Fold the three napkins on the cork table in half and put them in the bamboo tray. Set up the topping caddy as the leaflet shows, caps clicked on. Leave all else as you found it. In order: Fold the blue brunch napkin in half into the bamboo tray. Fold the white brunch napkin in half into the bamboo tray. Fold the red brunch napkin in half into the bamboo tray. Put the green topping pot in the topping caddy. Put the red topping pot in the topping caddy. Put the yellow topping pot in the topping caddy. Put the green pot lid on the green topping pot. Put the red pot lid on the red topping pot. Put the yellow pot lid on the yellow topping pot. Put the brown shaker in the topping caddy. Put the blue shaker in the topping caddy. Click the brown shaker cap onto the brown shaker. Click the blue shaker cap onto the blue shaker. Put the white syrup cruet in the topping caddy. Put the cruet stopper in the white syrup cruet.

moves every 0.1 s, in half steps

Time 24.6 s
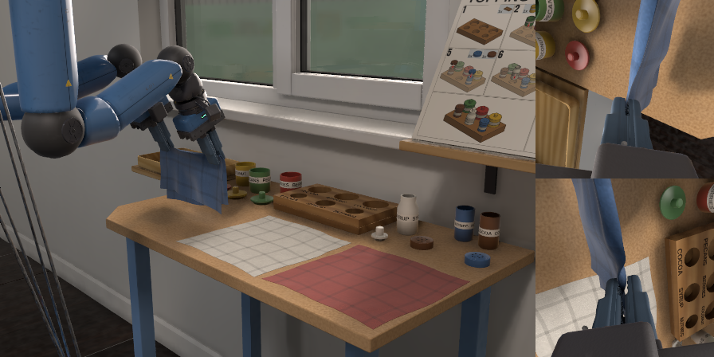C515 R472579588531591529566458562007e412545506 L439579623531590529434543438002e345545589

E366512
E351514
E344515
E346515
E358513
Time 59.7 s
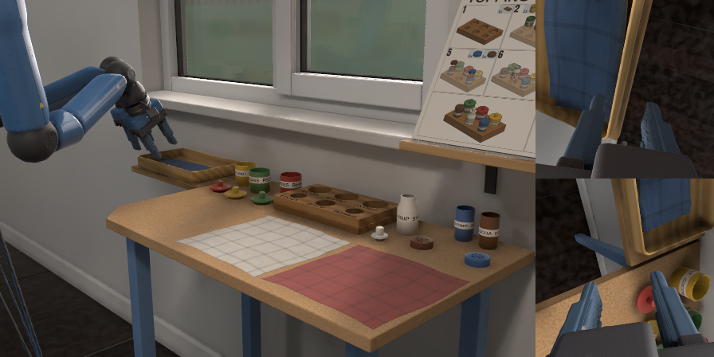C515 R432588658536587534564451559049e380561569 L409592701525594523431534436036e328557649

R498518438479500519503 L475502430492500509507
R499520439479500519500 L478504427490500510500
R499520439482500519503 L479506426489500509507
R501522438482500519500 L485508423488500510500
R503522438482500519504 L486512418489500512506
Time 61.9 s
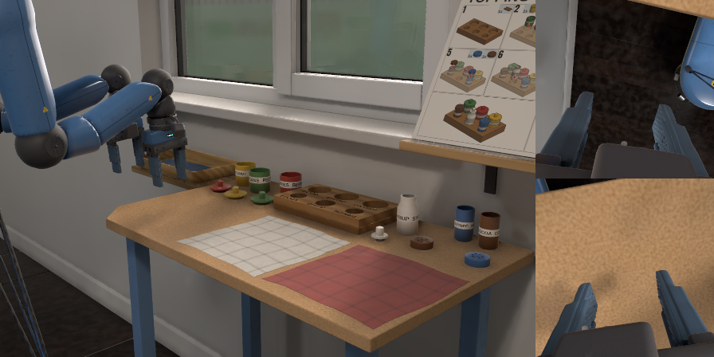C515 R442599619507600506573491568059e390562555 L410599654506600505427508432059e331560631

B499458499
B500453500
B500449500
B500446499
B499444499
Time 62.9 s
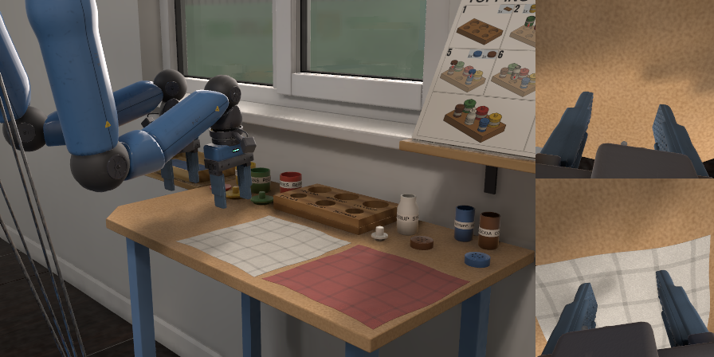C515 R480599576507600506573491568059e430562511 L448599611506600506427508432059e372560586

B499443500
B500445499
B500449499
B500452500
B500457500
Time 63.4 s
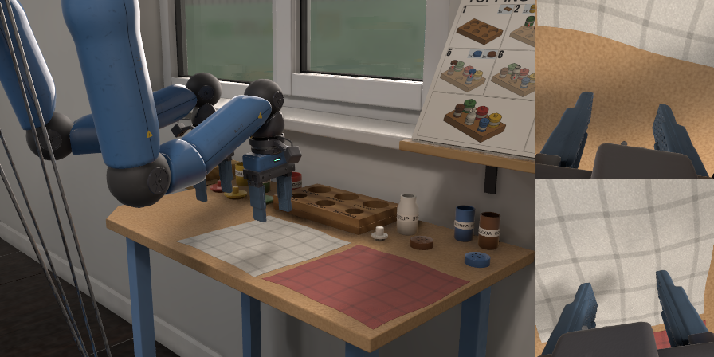C515 R503599551507600506573491568059e450562488 L471599586506600506427508432059e392560564

B500461500
B499467499
B499472499
B500479500
B500485500
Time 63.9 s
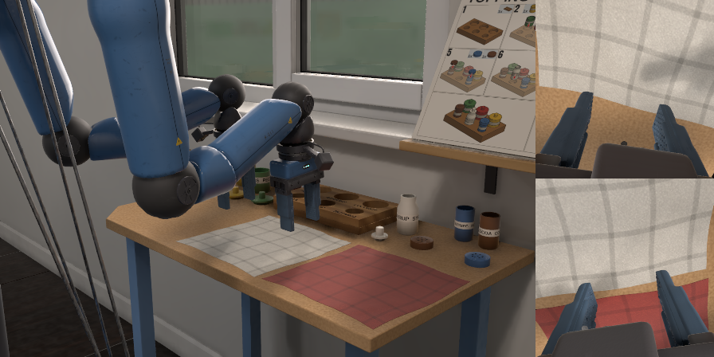C515 R515599538507600506573491568059e462562475 L483599573506600506427508433059e404560551

B500492500
hold
hold
hold
hold
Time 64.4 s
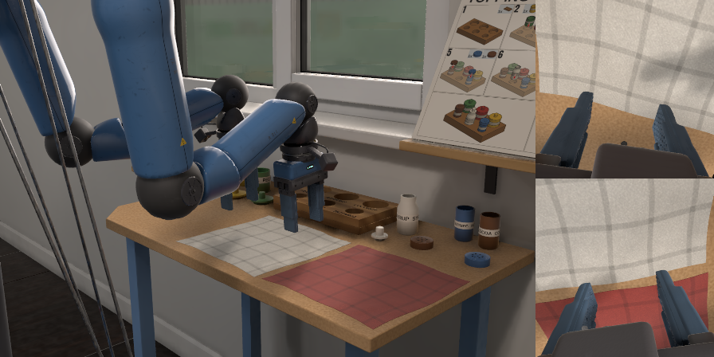C515 R516599537507600506573491568059e463562474 L484599572506600505427508433059e405560549

hold
R500508497499500501500 L501508499499500501500
R497518500497500503500 L497518500
R496530502496500504500 L496530502497500503500
R494538500496500504500 L496538502495500506500
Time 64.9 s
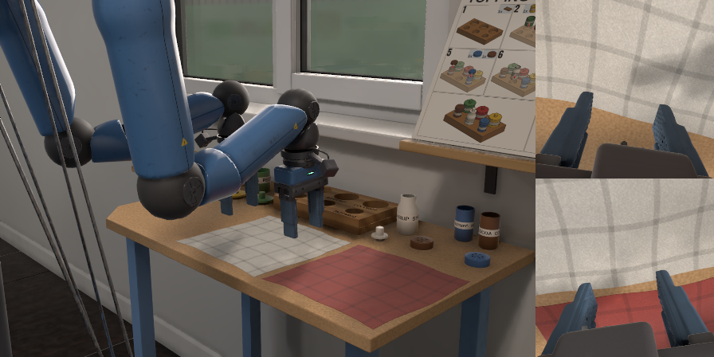C515 R515603536505600504573494568059e463562474 L484603572504600504426506432059e405560549

R493540499497500506500 L496540502495500506500
R493538499497500506500 L496538502496498504500
R496530499496500504500 L497530500497498503500
R497520500497500503500 L500522500499500501500
R497510500
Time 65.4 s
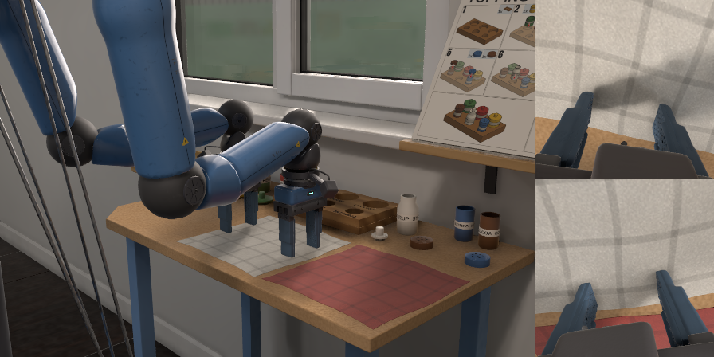C515 R514612536500600500573499568059e464562474 L483612572500600501427501432059e406559550

L500502500
R500500500
hold
L500500500
R500506500 L500506500
R500512500 L499512501
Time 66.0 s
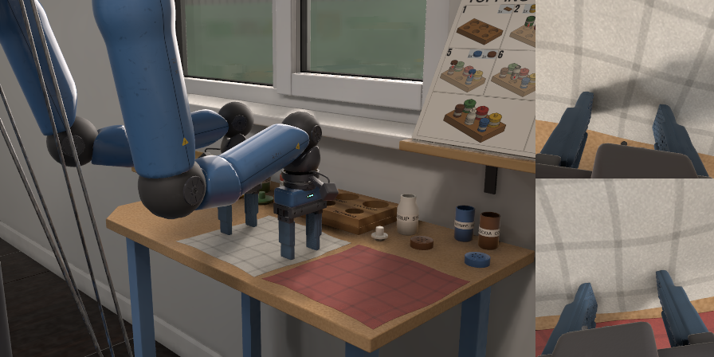C515 R514613536500600501574500568059e464562474 L483613572500600501427501432059e406559550

R499514499 L497512500
R499514499 L499514499
L500512500499500501497
R500510500
L500510500
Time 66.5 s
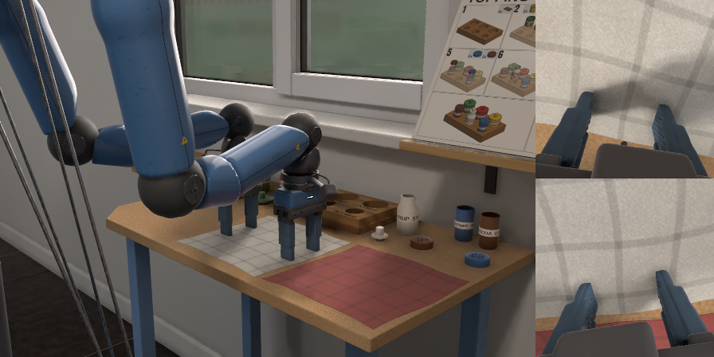C515 R514613536500600500573500568058e464562475 L483614572500600500427500432057e407559550

L497508500
hold
R499508499
L500508500
L500508500500500500503
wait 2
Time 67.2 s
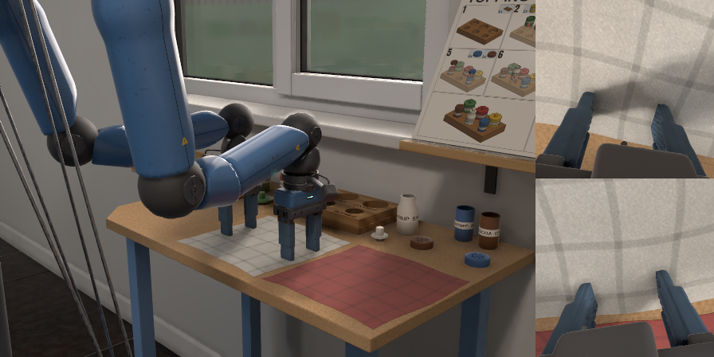C515 R514613536500600500573500568058e464562475 L483614572500600500427500432056e406559550

hold
hold
L497508500500500500497
hold
hold
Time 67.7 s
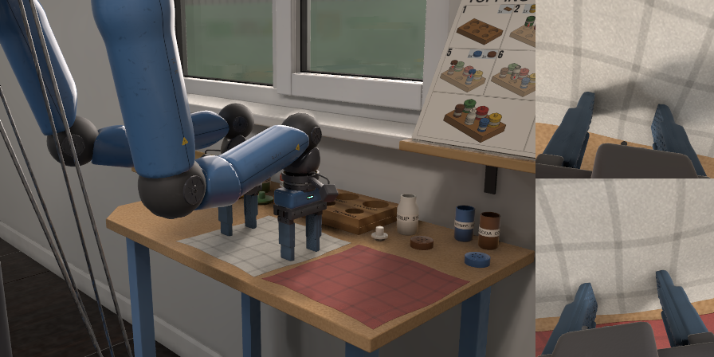C515 R514613536500600500574500568058e464562475 L483614572500600500427500432057e406559550

R500508500500500500490 L500508500500500500490
L500508500500500500490
hold
hold
R500510500 L500506500500500500503
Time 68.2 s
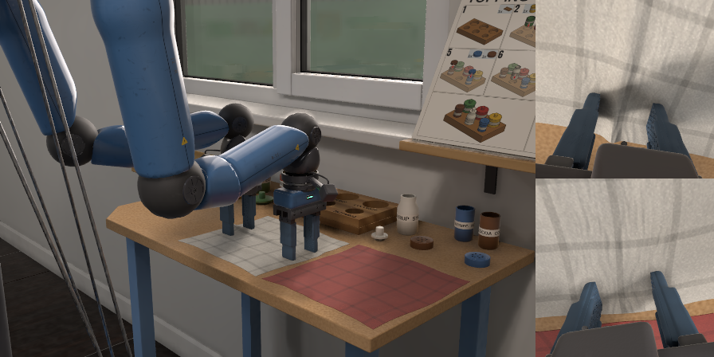C515 R514613536500600500574500568049e464562475 L483614572500600500427500432047e406559550

hold
R500510500501500501490 L501508501500500500492
R500508500501500501490
L499508499500500500490
L499508499500500500490
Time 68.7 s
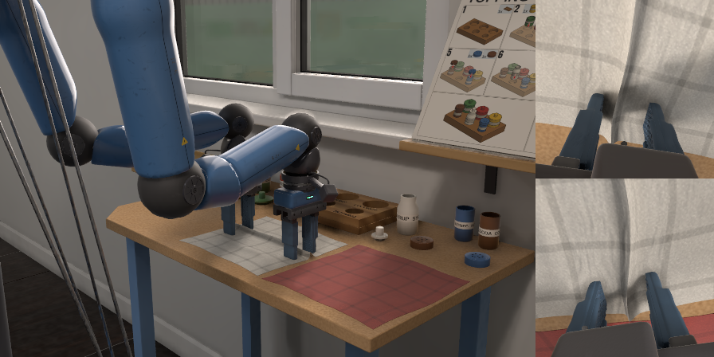C515 R514613536500600500574500568040e464562474 L483614572500600500427500432040e406559550

R501510501
L500508503
R503508500500500500490 L500508503500500500490
R503508500500498500490 L501508501500500500490
R501510501500498500490 L501508501500500500503
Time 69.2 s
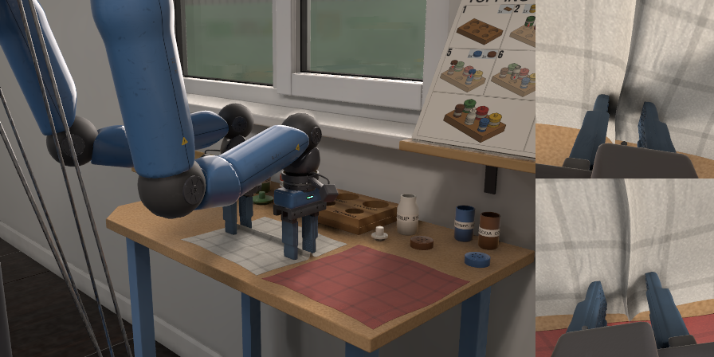C515 R514613536500600500573500568040e464562475 L483614572500600500427500432031e406559550

hold
hold
R501508499500500500503 L500510500
R501510499500500500493 L500510500500500500490
L500508500500500500490
L500508500500500500490
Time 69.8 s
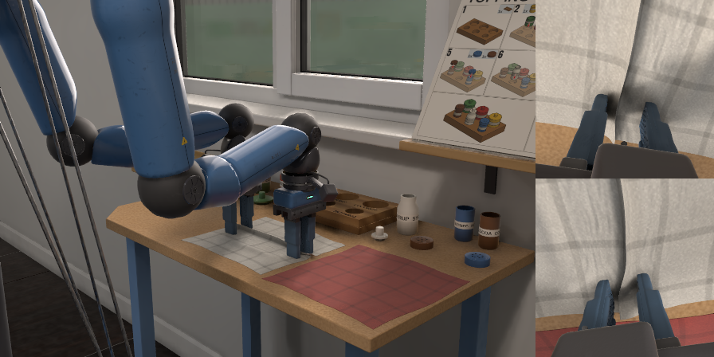C515 R514613536500600500573500568024e464562475 L483614572500600500427500432033e406559550

R501508501
hold
hold
R500510500501500501490 L501508501500500500490
R501510499501500501490 L501508501500500500490
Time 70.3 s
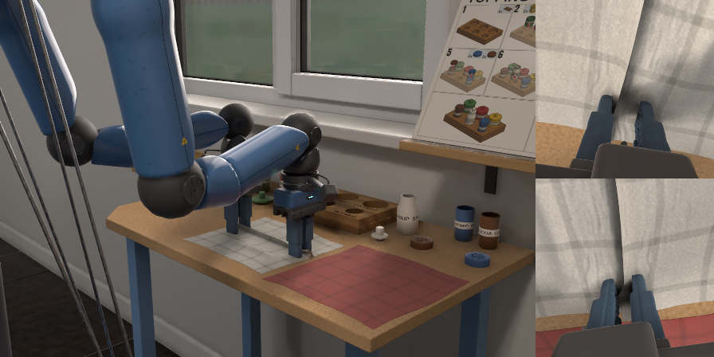C515 R514613536500600500573500568015e464562475 L483614572500600500427500432024e406559550

R503508500500500500500 L500508500500500500490
R501502501500500500503 L501502501500500500497
hold
hold
hold
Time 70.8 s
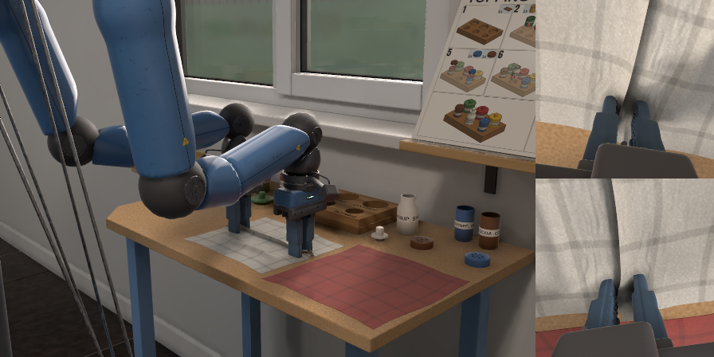C515 R514613536500600500573500568018e464562474 L483614572500600500427500432017e406559550

hold
R500502500500500500497
R500504500 L500504500
R500506500 L500506500
R500508500 L500508500
R501506501500500500492 L500508500500500500492
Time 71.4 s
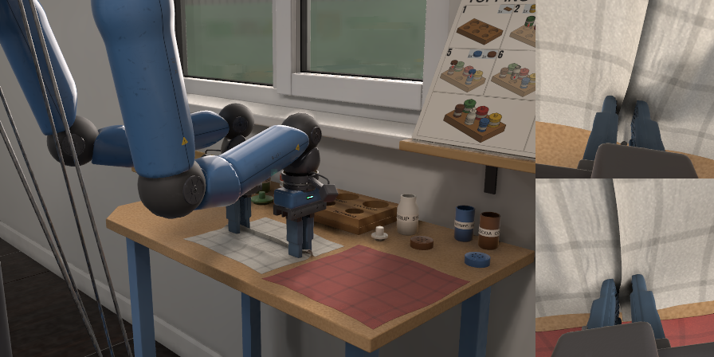C515 R514613536500600500573500568015e464562475 L483614572500600500427500432017e406559550

R501506501500500500492
R503508500500500500495
R503506500500500500495
L499506499
hold
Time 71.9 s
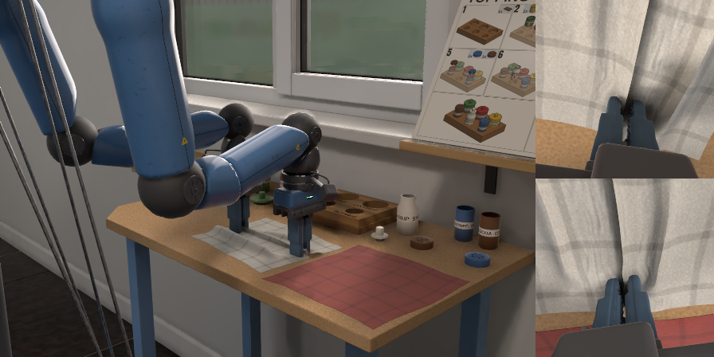C515 R514613536500600500573500568008e464562475 L483614572500600500427501432009e406559550

R501500501 L501502501
hold
R503504500500500500503
hold
R500502500
hold
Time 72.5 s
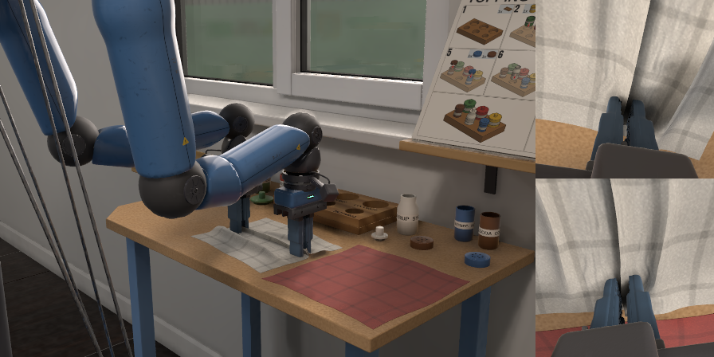C515 R514613536499600500573500568010e464562475 L483614572500600500427500432009e406559550

R500502500500500500495
R500502500500500500495
R500502500500500500495
hold
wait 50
R501500499 L501496501
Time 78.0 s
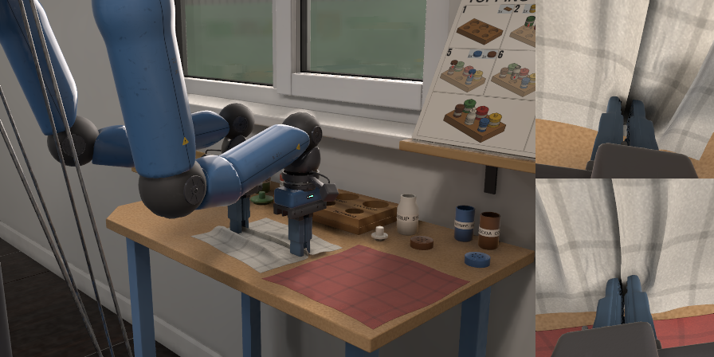C515 R514613536499600500573500568006e464562475 L483613572500600500427500432009e406559550

R503494500 L501492501
R501486499499500499500 L500484500500500500495
R503480500 L499476501
R501474501 L500472500
R500470500 L500470500
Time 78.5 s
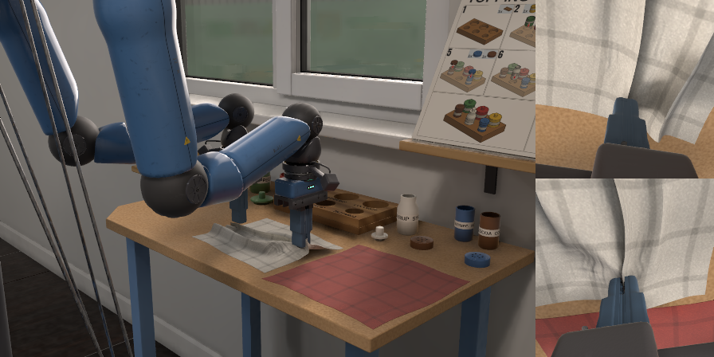C515 R514608537500600500573500568002e464562475 L483608572500600500427500432000e407559550

R500466500501500499500 L500466500
R500478500 L500476500501500499500
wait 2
L500500500
hold
L500498500500500500511
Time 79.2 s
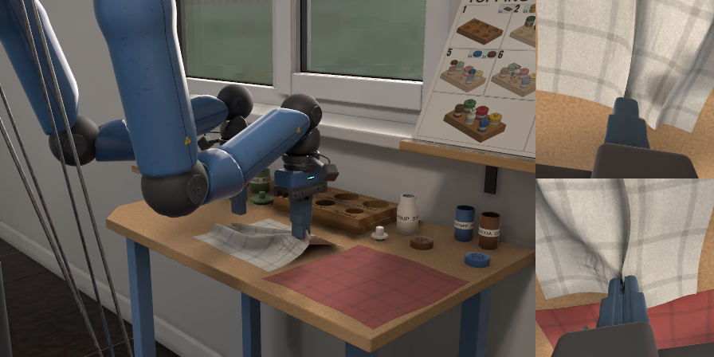C515 R514604536500600500573499568002e465561475 L483604572501600501427501432000e407559550

L500500500
L501502499500500500534
L503504497499500501500
L504504496499500501533
L503508497
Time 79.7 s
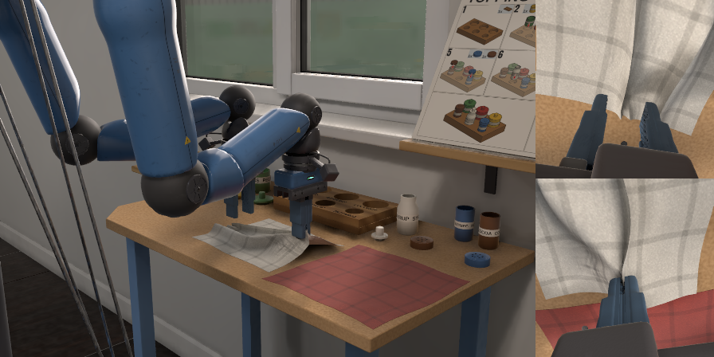C515 R514604536500600500573499568002e465561475 L484604572500600500427500432034e408559550

L503514497
L500522497
L500528497
L500526500
L500520500
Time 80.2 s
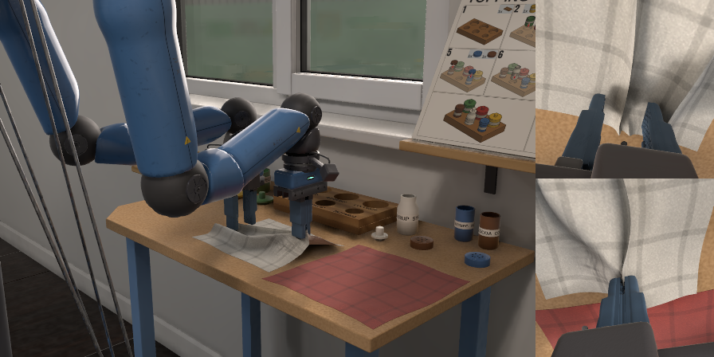C515 R514604536500600500573499568002e465561475 L484611571500600500427500432038e407559550

L500514500
hold
hold
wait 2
L500500500
L500506500
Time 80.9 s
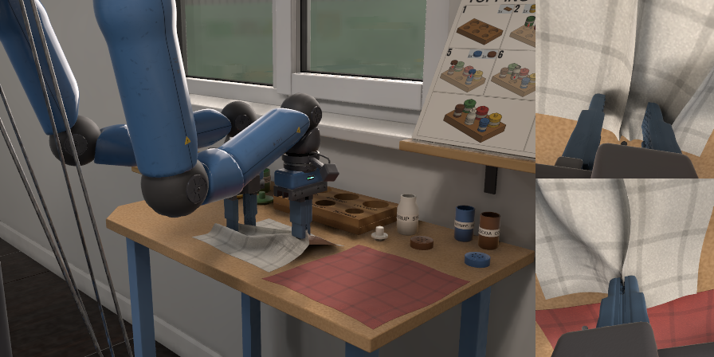C515 R514604536500600500573499568002e465561475 L484613571500600500427500432038e407559550

L500510500
L499510499
L499510499
hold
L500508500
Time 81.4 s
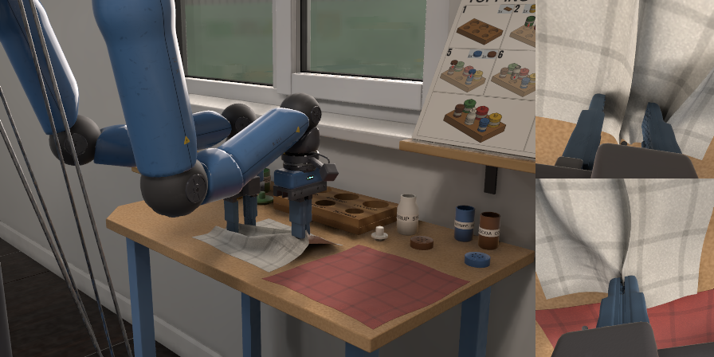C515 R514604536501600500573499568002e465561475 L484614571500600500427500432038e407559550

L500506500
hold
hold
L499504499
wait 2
L499504499500500500490
hold
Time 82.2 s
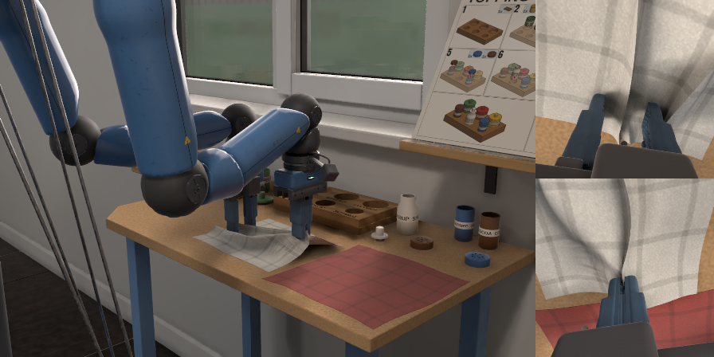C515 R514604536500600500573499568002e465562475 L484614571500600500427500432038e407559550

L500506500
hold
hold
hold
L500506500500500500490
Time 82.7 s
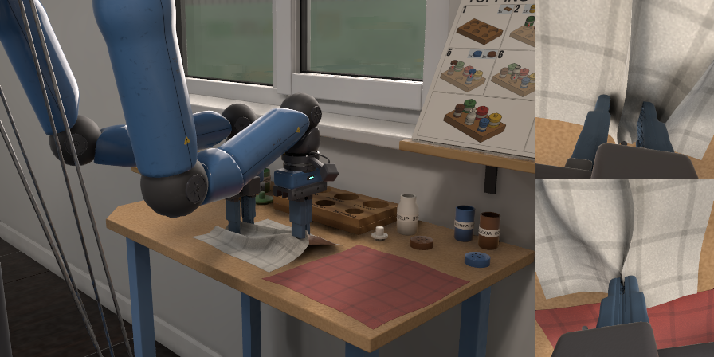C515 R514604536501600500573499568002e465561475 L484614571500600500427500432022e407559550

hold
L500504500500500500497
hold
L499506501500500500492
L499506501499500499492
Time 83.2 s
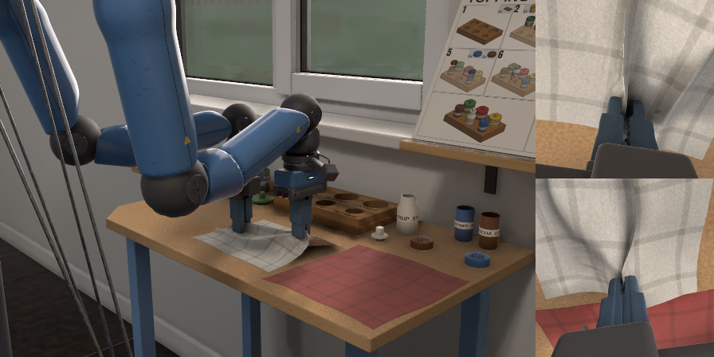C515 R514604536500600500573499568002e465561475 L484614571500600500427500432009e408559550

hold
L499506501500500500500
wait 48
L497504500500500500497
L497502500
hold
L500502500
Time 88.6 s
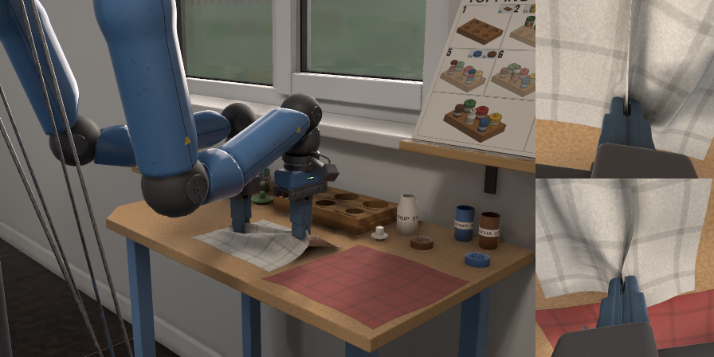C515 R514604536500600500573499568002e465562475 L484613571500600500427500432004e407559550

L499504499500500500497
hold
hold
hold
R500498500500500500497 L497502500
L497496500499500501504
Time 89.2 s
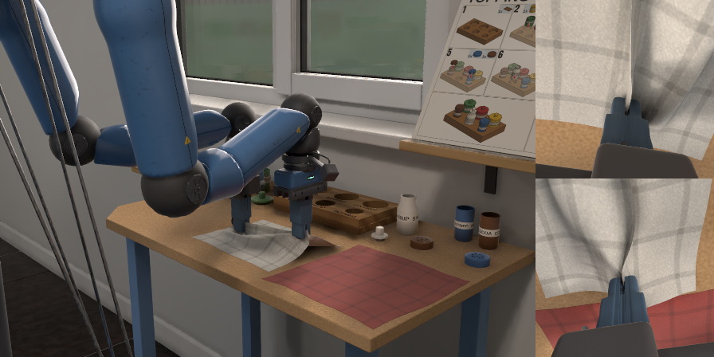C515 R514604536500600500573499568002e465561475 L484613571500600500427501432002e407559550

R501498501 L496488499
R501496501500500500504 L497482500
R501492501 L497476500
R501490501 L497472500
R500488500 L499468499
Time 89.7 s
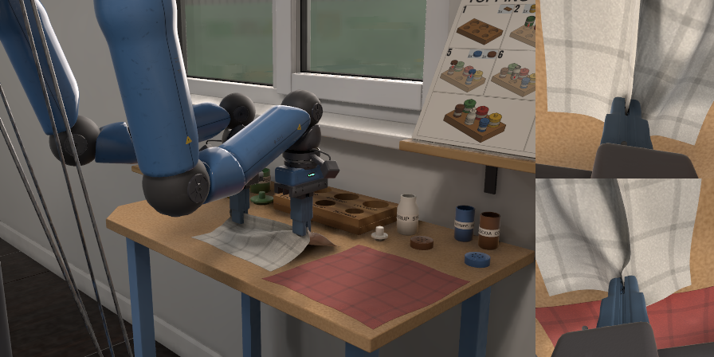C515 R514603537500600500573499568002e465561476 L484608571500600500427500432002e407559550

R500486500 L499464499501500499500
R500476500504500496500 L499460499504500496500
R501466501508500491500 L497458500510500493500
R501460501512500487500 L497454500512500490500
R501458501514500485500 L500454500514500485500
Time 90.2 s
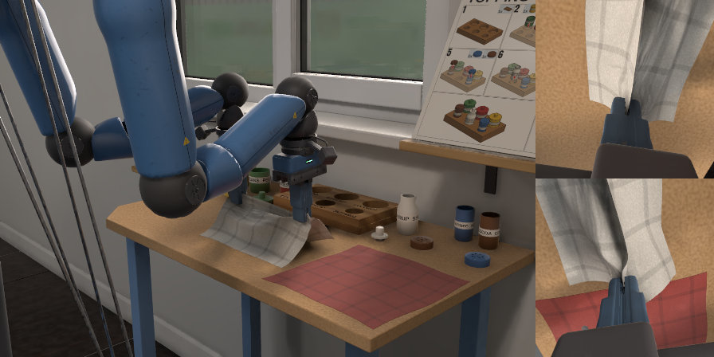C515 R515595537507600506573491568002e463562474 L483596571506600506427508432002e405560549

R503462503514500485500 L501460501514500485500
R503466503514500485500 L503464503514500485500
R504468504514500485500 L504466504514500485500
R506470505514500485500 L504468504514500485500
R506472505515500484500 L506470505515500484500
